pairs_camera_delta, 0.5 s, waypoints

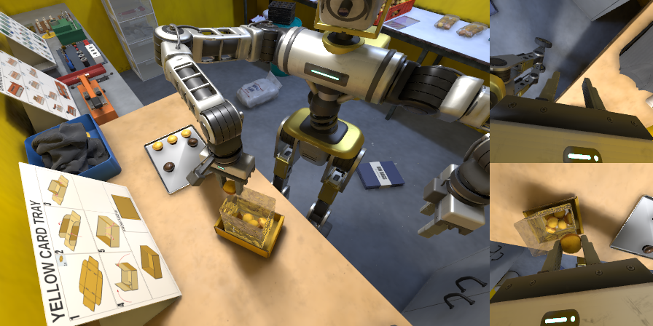R -34 57 585, 4 61 79, -89 -34 30, 36. L 379 121 492, 5 62 79, -46 71 -53, 44. Base. Camera 689, -4 -62 -79

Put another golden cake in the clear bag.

R: position x=+38 y=+77 z=+32 rotation rx=-0.3 ry=+0.1 rz=+0.1 grip=-1 | L: position x=-1 y=+0 z=+0 rotation rx=+0.1 ry=+0.0 rz=+0.0 | base forward=+0 left=+0 turn_left=+0.0
